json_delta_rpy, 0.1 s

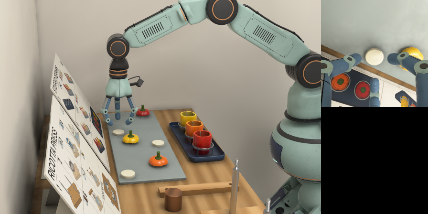R 608 67 63, 0 1 -100, -17 99 1, 50, tips 0 -33 146, 29 16 146, -28 16 146. Camera 482 1495 616, -1 -94 -33, -100 0 2

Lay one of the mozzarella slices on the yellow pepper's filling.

{"arm": {"position": {"x": 0.0, "y": -0.1, "z": -9.9}, "grip": 0.32}}
